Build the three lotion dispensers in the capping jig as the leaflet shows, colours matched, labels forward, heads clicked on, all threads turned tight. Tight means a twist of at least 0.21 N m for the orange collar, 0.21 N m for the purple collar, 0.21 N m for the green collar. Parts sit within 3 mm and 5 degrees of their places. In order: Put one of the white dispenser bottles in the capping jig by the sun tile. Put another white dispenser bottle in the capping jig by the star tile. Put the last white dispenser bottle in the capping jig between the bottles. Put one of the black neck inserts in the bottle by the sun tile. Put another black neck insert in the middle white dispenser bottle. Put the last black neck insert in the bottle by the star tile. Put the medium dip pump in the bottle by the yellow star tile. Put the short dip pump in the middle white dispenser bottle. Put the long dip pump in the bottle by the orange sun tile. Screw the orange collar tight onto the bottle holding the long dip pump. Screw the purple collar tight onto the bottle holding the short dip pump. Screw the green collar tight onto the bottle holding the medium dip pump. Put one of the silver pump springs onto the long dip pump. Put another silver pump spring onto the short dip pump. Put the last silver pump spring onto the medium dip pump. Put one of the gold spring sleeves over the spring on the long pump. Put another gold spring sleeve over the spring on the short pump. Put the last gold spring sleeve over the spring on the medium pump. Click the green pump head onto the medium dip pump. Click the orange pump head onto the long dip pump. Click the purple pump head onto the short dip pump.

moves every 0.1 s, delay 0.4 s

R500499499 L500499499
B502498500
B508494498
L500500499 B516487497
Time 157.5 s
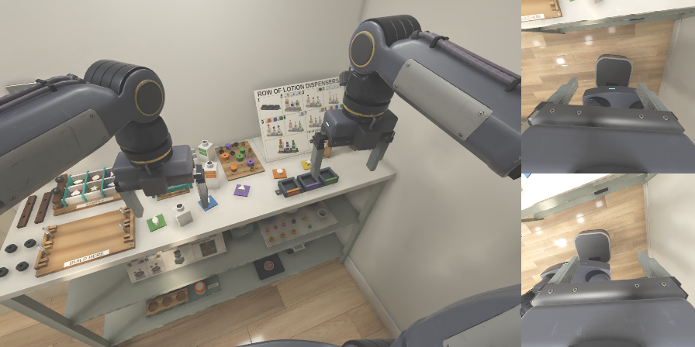C544 R541585340500600500599500517110e573538269 L458593322500600500599500517110e425536251

B524481495
B531475494
B538469492
B543464492
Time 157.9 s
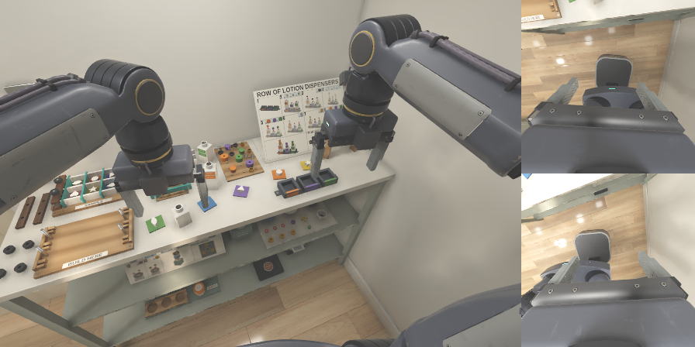C544 R541585340500600500599500517110e573538269 L458593323500600500599500517110e425536251

B548461490
B552458489
B554456489
R500500499 B555455490
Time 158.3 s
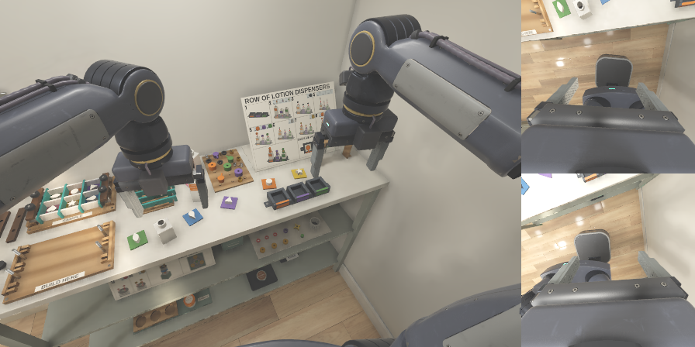C544 R541585340500600500599500517110e572538267 L458593322500600500599500517110e424536249

B556455489
B555455489
B552457489
B549460490
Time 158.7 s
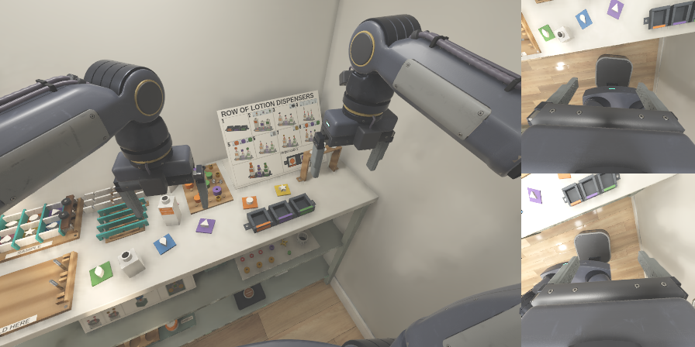C544 R541585340500600500599500517110e571538266 L458593322500600500599500517110e423536248

B545463491
B538469493
B532474494
B525480495
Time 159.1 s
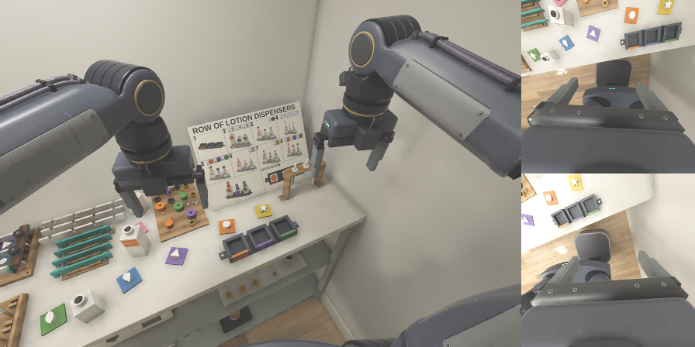C544 R541585340500600500599500517110e571538266 L458593322500600500599500517110e423536247

B517486496
B509492498
hold
hold
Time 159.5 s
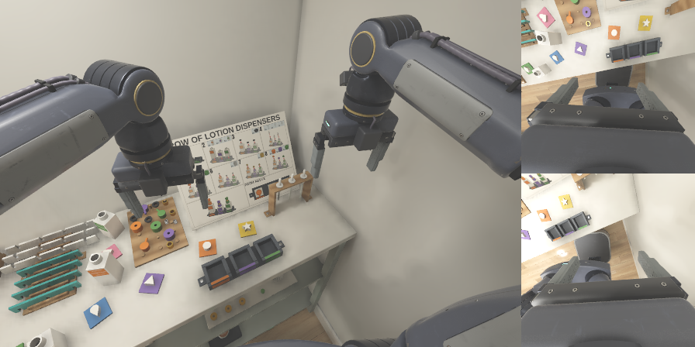C544 R541585339499600500599501517110e572538267 L458593322500600500599500517110e424536249

hold
hold
hold
hold
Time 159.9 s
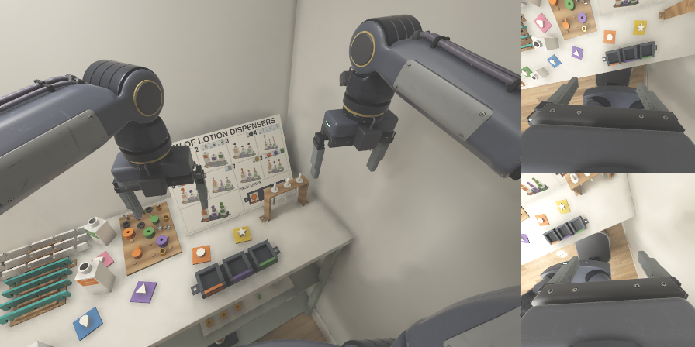C544 R541585339500600500599500517110e573538269 L458593322500600500599500517110e425536251

hold
R506504489 L489507498500500500460
R514508478 L477517498500500500460
R521513466 L464526496500500500460
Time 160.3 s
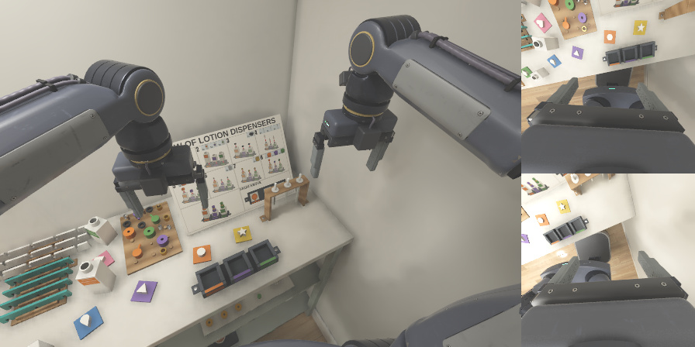C544 R541585340500600500599500517110e573538269 L458593322500600500599500517110e425536251

R525515459 L458530495
R528517455 L454533496500500500462
R529517456 L454534497
R528517457 L454534497
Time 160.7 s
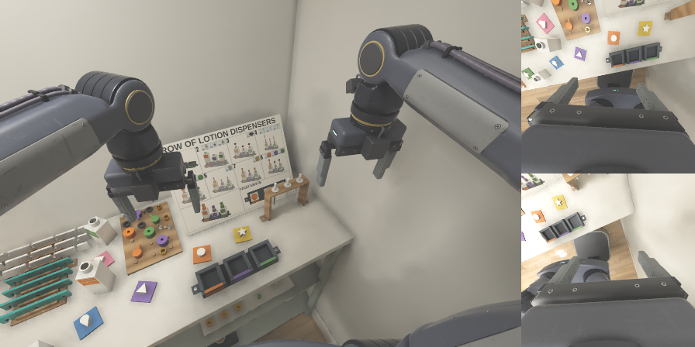C544 R544587336500600500599500517110e574538264 L453597322500600500598500517110e424536250

R526517459 L454533496
R521513466 L454533496501501501500
R515509477 L455533497
R508504488 L454534497
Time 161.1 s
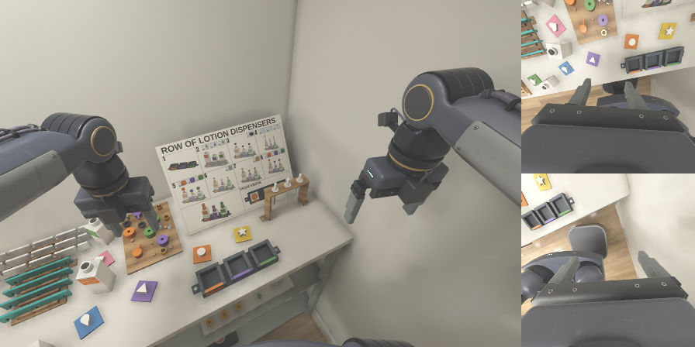C544 R555594319499600501599500517110e574540243 L435610321500600499599500517062e420537246

L454534497500500500500
L454533497
L457531497
R501500499 L465525497
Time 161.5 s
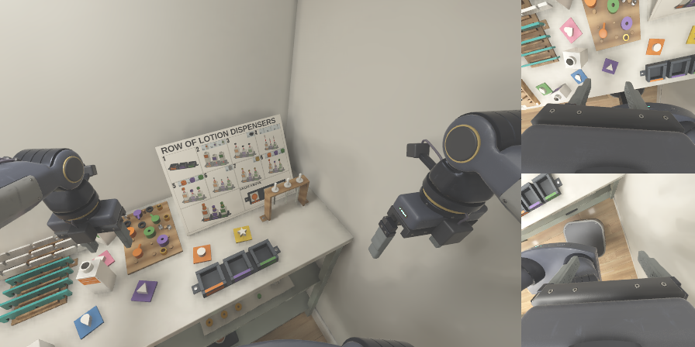C544 R564600305499600500599501517110e572545227 L414626320500600500599500516062e419537247

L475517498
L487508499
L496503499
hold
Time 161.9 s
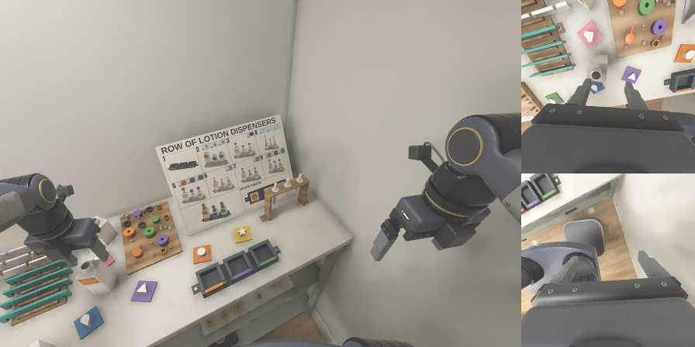C544 R564600304500600500599500517110e572545226 L395640319500600500599500516062e418539255

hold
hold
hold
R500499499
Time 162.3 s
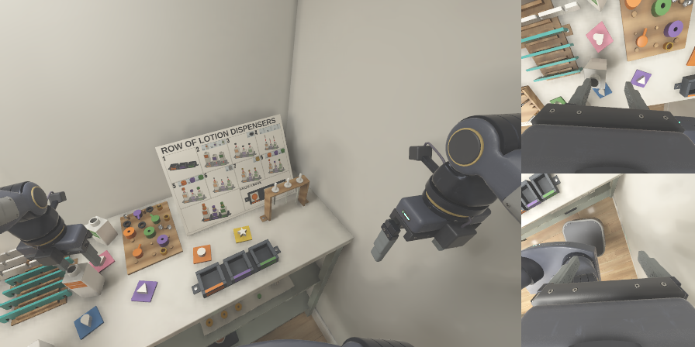C544 R565600304500600500599500517110e572545226 L391643318500600500599500516062e416540260

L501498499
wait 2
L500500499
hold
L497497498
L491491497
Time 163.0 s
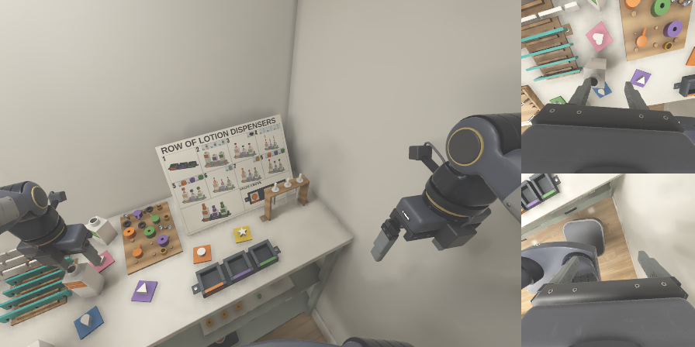C544 R565600304500600500599500517110e572545226 L391643318500600500599500516062e416540259

L485492495
L483503495
L486509495
L493507498
L498501499
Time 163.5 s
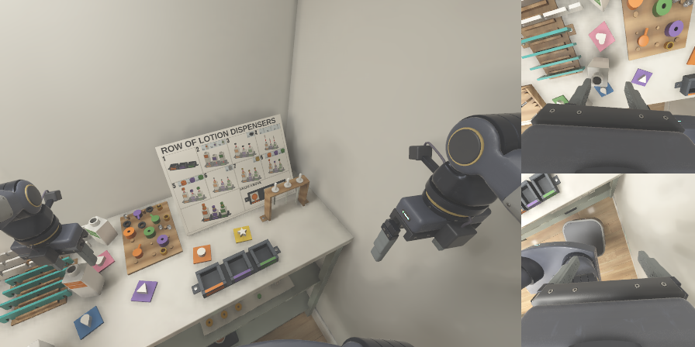C544 R565600304500600500599500517110e572545226 L388641318500600500599500516062e416540258

hold
hold
L501507499
L501514500
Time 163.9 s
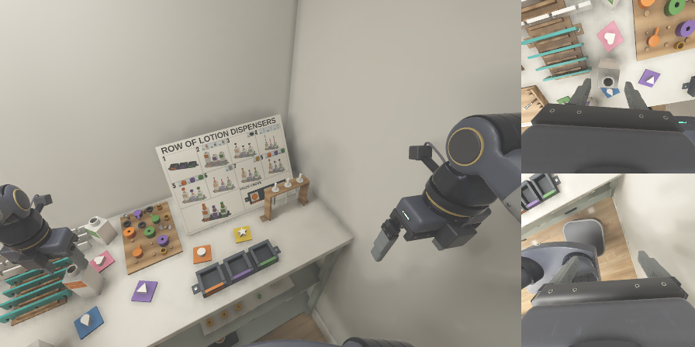C544 R565600304500600500599500517110e572545226 L384643316500600500599500516062e415541260

L500520500
L500520500
L500518499
L501514499
L500508499
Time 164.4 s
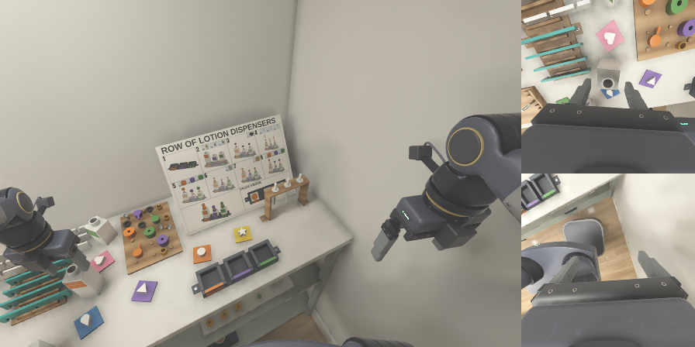C544 R565600304500600500599500517110e572545226 L384645316500600500599500516062e415541262

hold
L500499500
L501499500501500500480
hold
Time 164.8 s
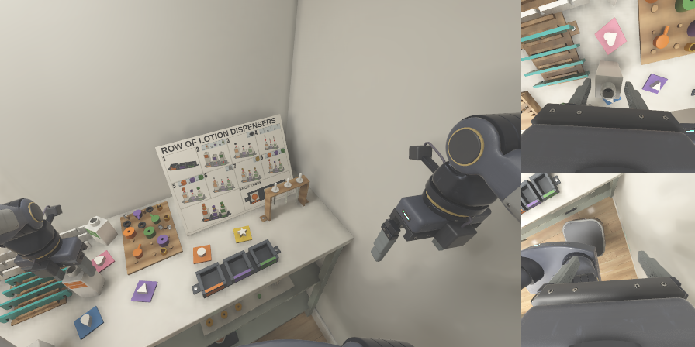C544 R565600304500600500599500517110e572545226 L384654316500600500599500516062e413543266

L500499499
hold
hold
hold
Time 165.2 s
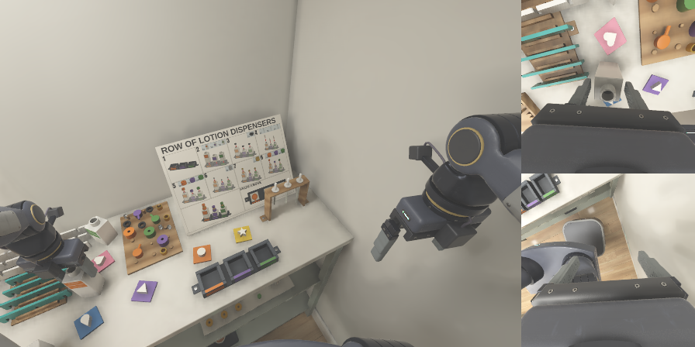C544 R565600304500600500599500517110e572545226 L384655317500600500599500516062e413543267

hold
L500499499500500500496
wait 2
L501486500
L503473500
L512462500500499500500
L525462500500497500500
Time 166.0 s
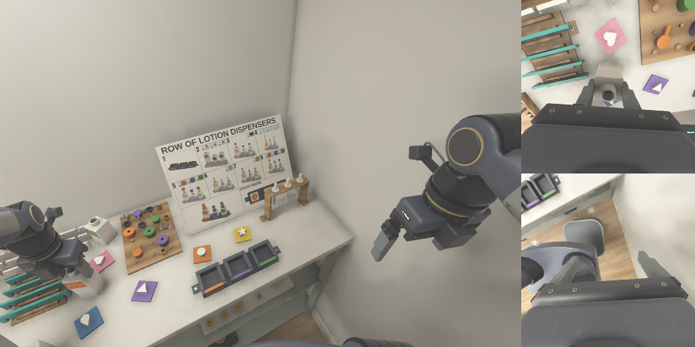C544 R565600304500600500599500517110e572545226 L384655316500600500599500516046e413543266

L540476501500495500500
L551492502499494500500
L556502503499494500500
L556503503500494499500
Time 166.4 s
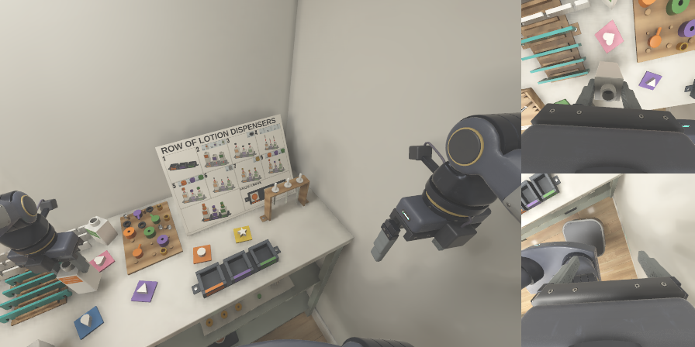C544 R565600304500600500599500517110e572545226 L386645317500600501599500517046e415541260

L557504502500494499500
L557504502500494499500
L557504503500494500500
L557504503500494500500
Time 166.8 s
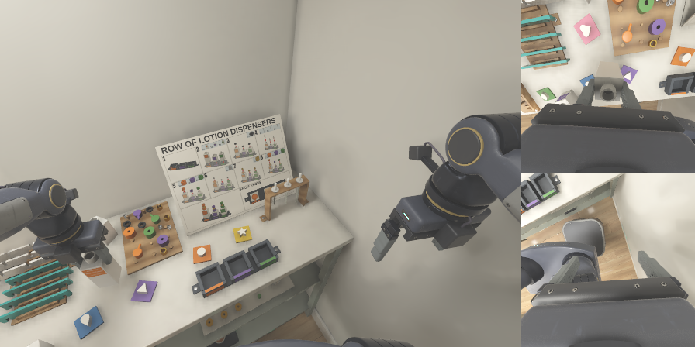C544 R565600304500600500599500517110e572545226 L405640318499600500597501524046e418538254

L557504503500494499500e518498515
L556504502500493499500
L555503503501493499500
L554503503501494500500
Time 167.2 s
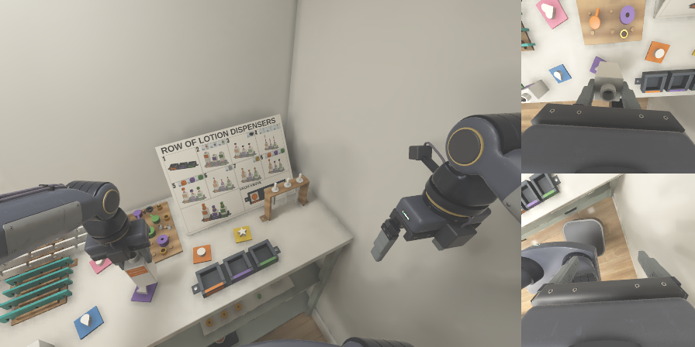C544 R565600304500600500599500517110e572545226 L428641319500600500595500532046e422537256

L543502502500495500500
L529502501500497499500
L515501500
hold
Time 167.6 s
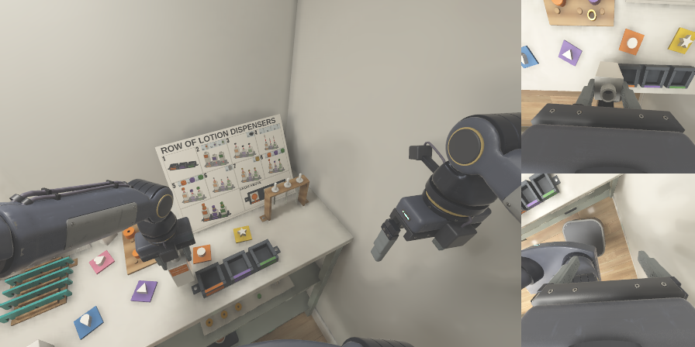C544 R565600304500600500599500517110e572545226 L451643320500600500591500541046e430537262

hold
R500499499
hold
hold
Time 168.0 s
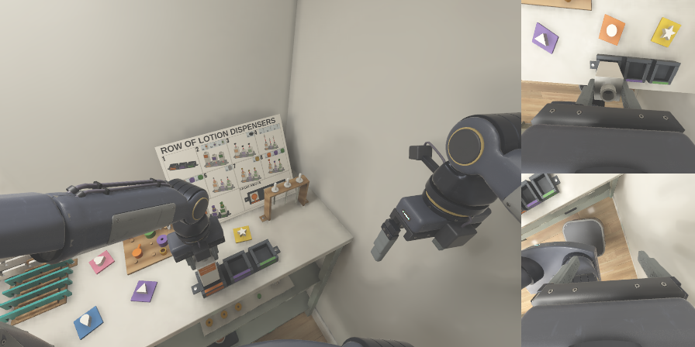C544 R564600304500600500599500517110e571545226 L465644321500600500589500545046e436537267

hold
L498499500
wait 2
L500500499
hold
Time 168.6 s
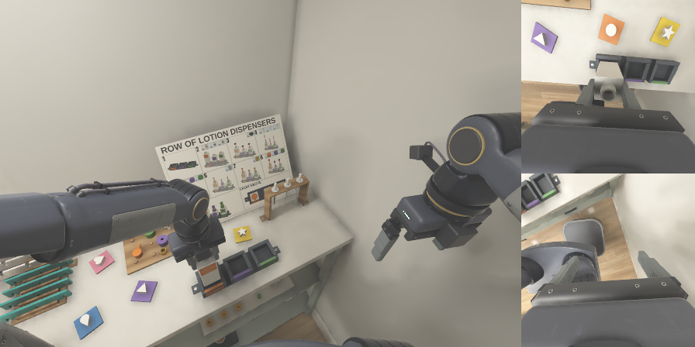C544 R565600304500600500599500517110e572545226 L465644321500600500589500545046e436537267

L500503499
L500508498
L500513498
L499514499500499500500
L499514499
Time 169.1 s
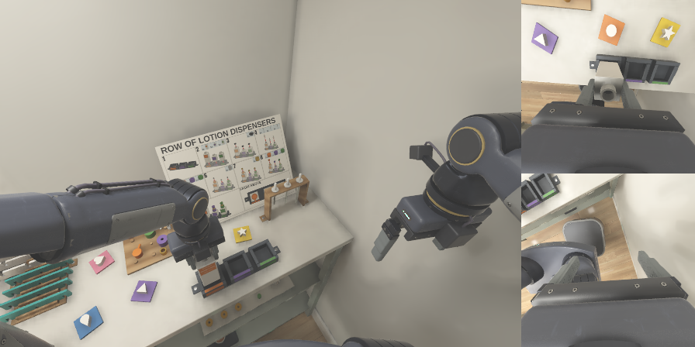C544 R565600304500600500599500517110e572545226 L465644321500600500589500545046e436537267

L500513499500500500500
L500510499
hold
hold
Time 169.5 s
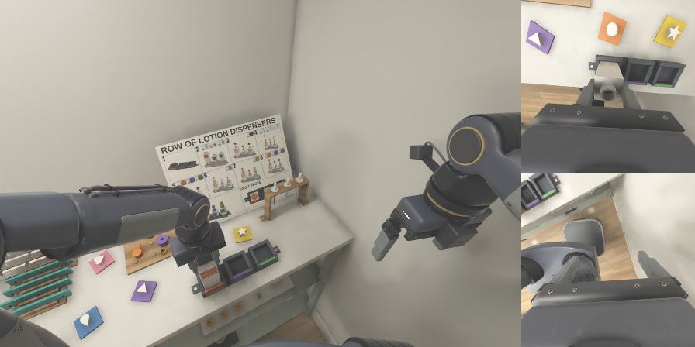C544 R565600304500600500599500517110e571545226 L465650321500600500589500546046e437538269

hold
L500500499500500500513
hold
hold
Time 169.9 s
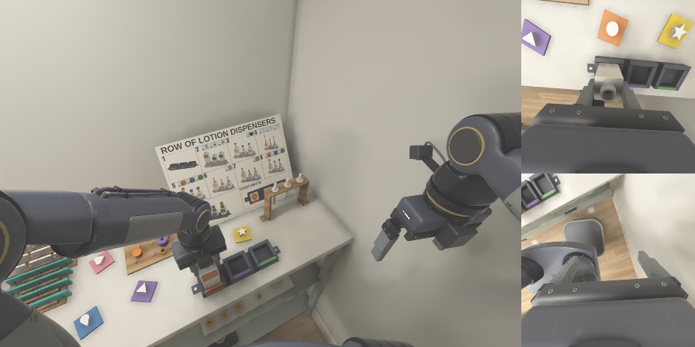C544 R565600304500600500599500517110e572545226 L465653321500600500589500546046e439538272

hold
hold
hold
L499493499
L499481500
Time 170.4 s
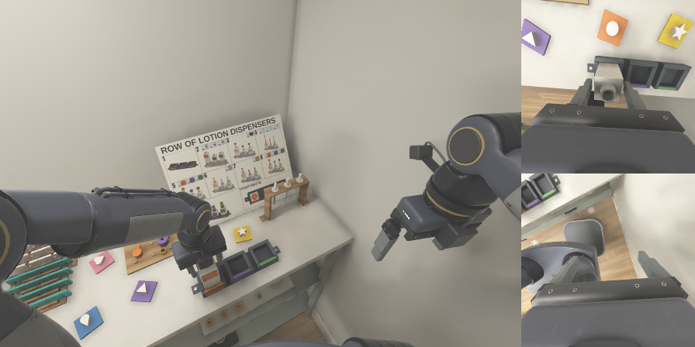C544 R565600304500600500599500517110e571545226 L465653321500600500589500546059e439538272

L495468501500501500500
L489458503500503500500
L477459507500506500504
L464470512500509500500
L455484515500512500500
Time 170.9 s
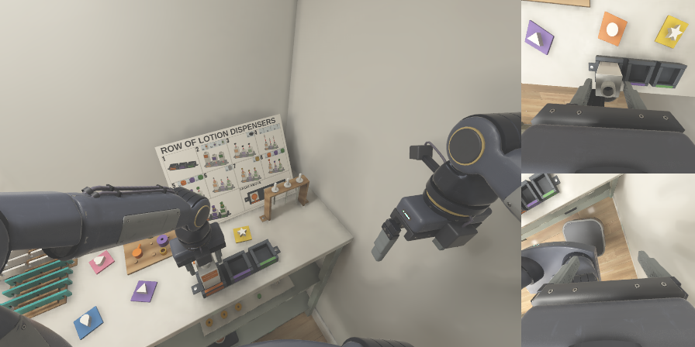C544 R565600304500600500599500517110e571545226 L465648321500600500589500546059e438538270

L451497516500513500500
L449505517500514501500
L450510517500513501500
L450511518500513501500
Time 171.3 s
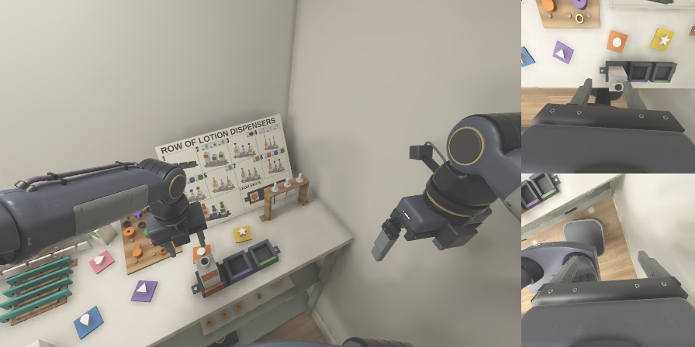C544 R565600304500600500599500517110e572545226 L454634325500600500593500537060e430536261

L449510518500513500500
L450510517500514500500
L451510516501514500500
L451510517501514501500
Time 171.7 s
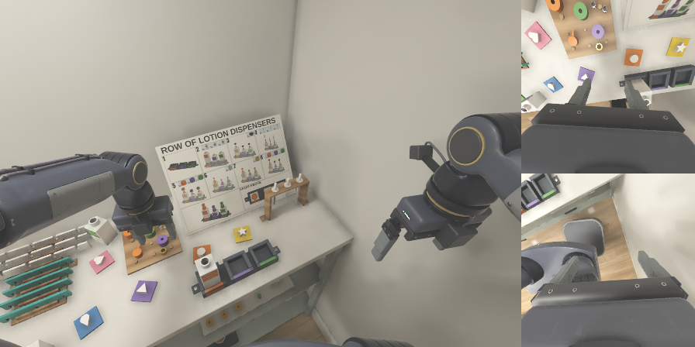C544 R565600304500600500599500517110e572545226 L433636332500600500598500518063e425538264

L450510517500513501500
L451510517500513500500
L451510517501513500500
L451510517501513501500
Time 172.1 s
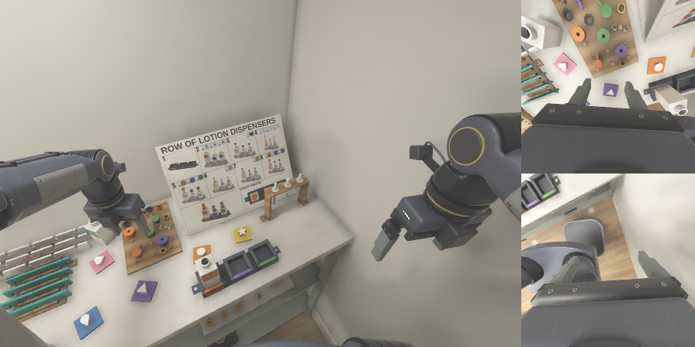C544 R565600304500600500599500517110e572545226 L412640340501600500600499498063e421542271

L450510517500513501500
L458508514500512500500
L468506510501509500500
L481503506501505501500
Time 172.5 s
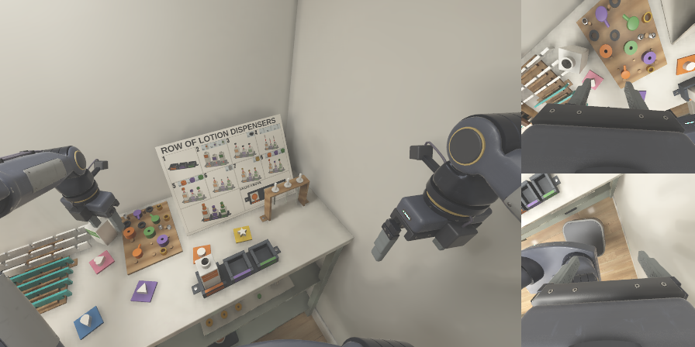C544 R565600304500600500599500517110e572545226 L392645347500600500598500480063e414548280

hold
L499499500
L501499499500500500500
hold
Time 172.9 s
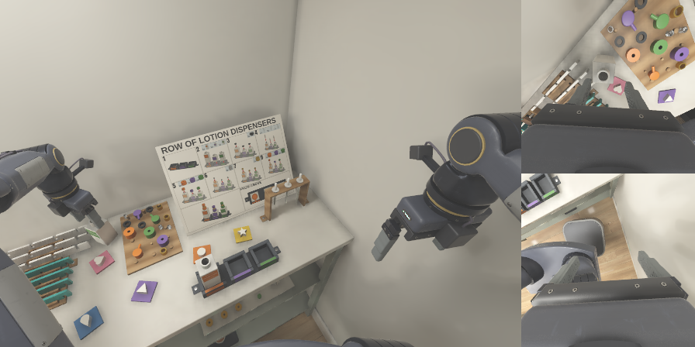C544 R565600304500600500599500517110e572545226 L376648353500600500594500465063e407557288

hold
L500506500500499500500
L499514501500498500500
L499519501
L500520500
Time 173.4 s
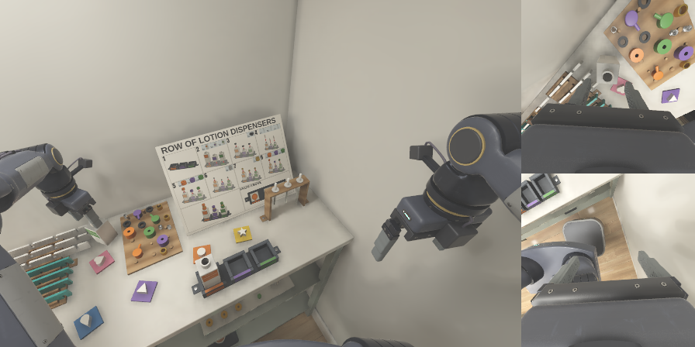C544 R565600304500600500599500517110e572545226 L375648353500600500593500464063e406559289

L501518499
L501514499
L500507499
hold
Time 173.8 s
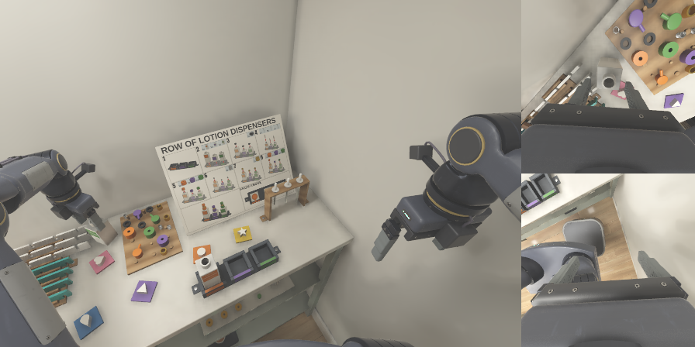C544 R565600304500600500599500517110e572545226 L374654354500600500594500466063e405561290

hold
L500499499500500500480
hold
hold
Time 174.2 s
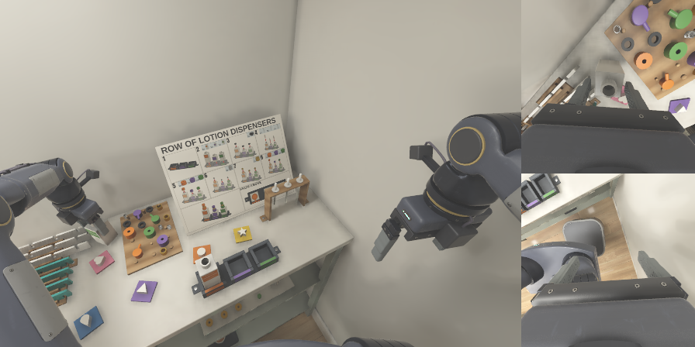C544 R565600304500600500599500517110e572545226 L374660354500600500594500466063e404563292

hold
hold
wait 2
L501499499500500500495
hold
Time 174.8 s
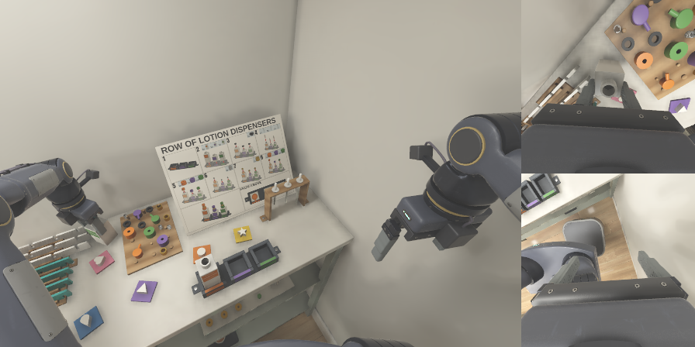C544 R565600304500600500599500517110e572545226 L374660354500600500594500466046e404563292

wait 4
L501499499
hold
hold
hold
L501485499
L501470499
L502454499
L505447499
L514446498500497500500
L525451496500495500500
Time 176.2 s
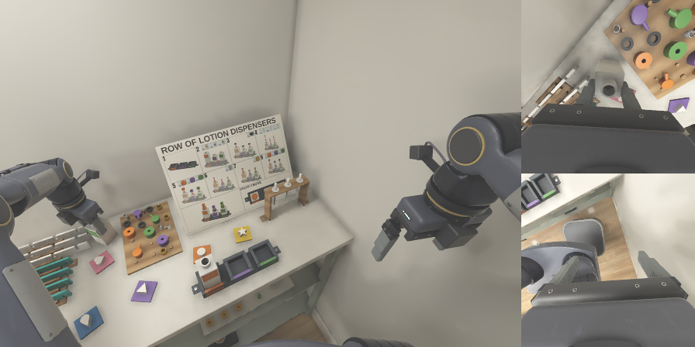C544 R565600304500600500599500517110e572545226 L375658354500600499594500466046e405562292

L540466494500493500500
L550483493500491500500
L556498492500490500500
L556506492500490500500
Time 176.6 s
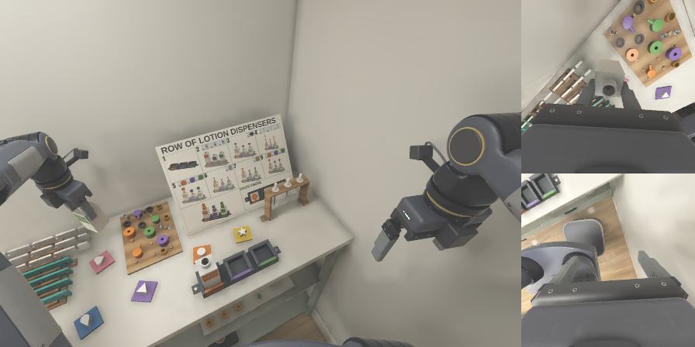C544 R565600304500600500599500517110e572545226 L377638354500600500595500467046e408555286

L556509492500490499500
L556510492500490499500
L556510492500489500500e520492497
L557510492500489500500
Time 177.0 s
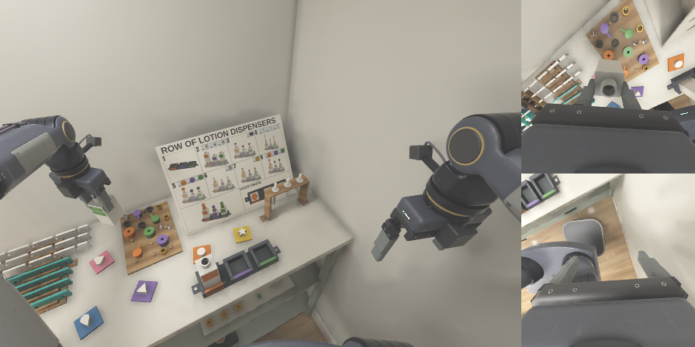C544 R565600304500600500599500517110e572545226 L396629351499600500598501479046e416547279

L556510492500490500500
L555511492500490499500
L556511492500490499500
L556510492500490499500
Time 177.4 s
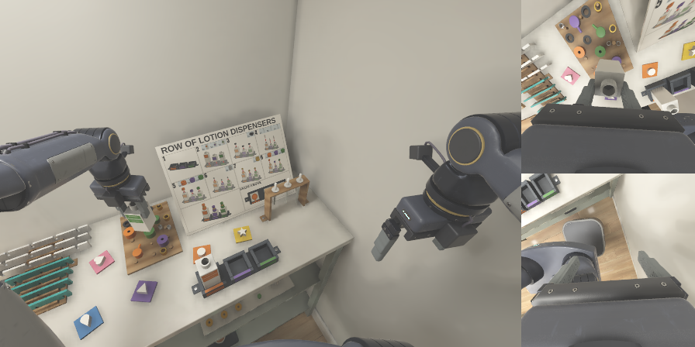C544 R565600304500600500599500517110e572545226 L419634348500600500600500494046e423543276

L556510491500490500500
L555510492500490500500
L556511492500489500500
L557510492501489499500
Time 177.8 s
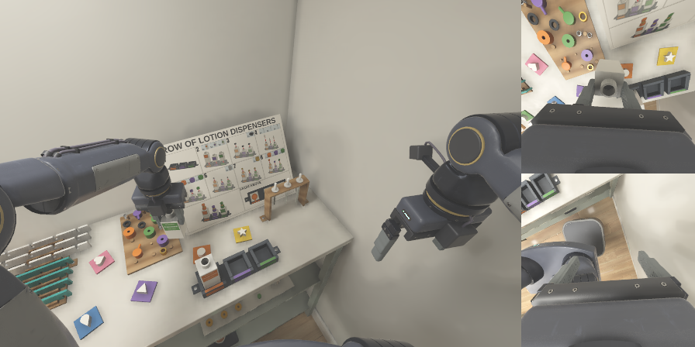C544 R565600304500600500599500517110e572545226 L439638346500600500600500507046e431542278

L555510492501490499500
L556510492500490500500
L556510492500490500500
L552510492500490500500
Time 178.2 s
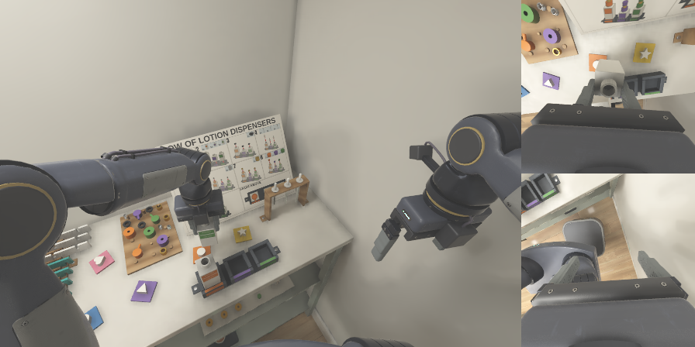C544 R565600304500600500599500517110e572545226 L463643342499600500598501521046e442542281

L543508493500492499500
L529505496500494499500
L515502497
hold
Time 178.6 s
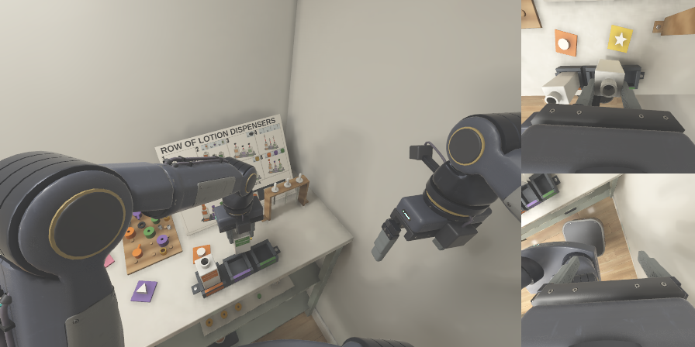C544 R565600304500600500599500517110e571545226 L486647339499600500593501536046e456544284

hold
hold
hold
hold
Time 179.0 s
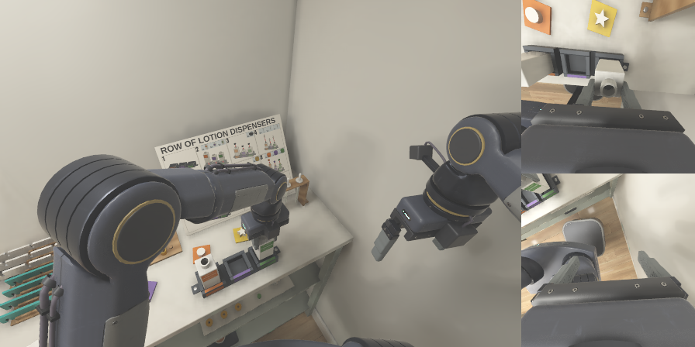C544 R565600304500600500599500517110e571545226 L502650337500600500589500546046e465547285

hold
L498499499
hold
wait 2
L499505499
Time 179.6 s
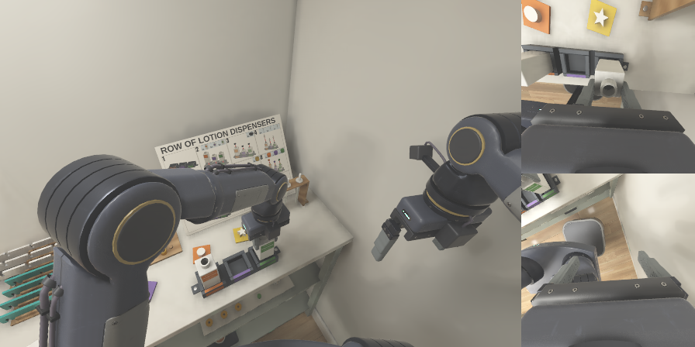C544 R565600304500600500599500517110e571545226 L503650337500600500589500546046e465547285

L499510499
L499513499
L499512499
L499511499
L499509499
